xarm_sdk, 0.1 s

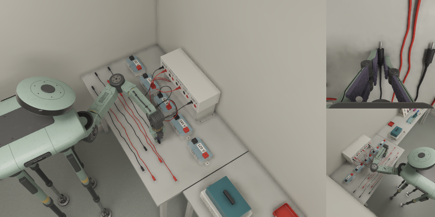R 600 -164 18, 1 0 -100, -100 -1 -1, 10. Base. Camera 164 -962 1669, 29 49 -82, 86 -52 0
arm.set_servo_cartesian([600.1, -164.0, 18.0, -179.7, 0.0, -89.6])
arm.set_gripper_position(74)
base.move(0.0, 0.0, 0.0)

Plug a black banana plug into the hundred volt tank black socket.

arm.set_servo_cartesian([600.5, -161.5, 24.6, -179.7, 0.0, -89.6])
arm.set_gripper_position(0)
base.move(0.2, 0.2, 0.0)
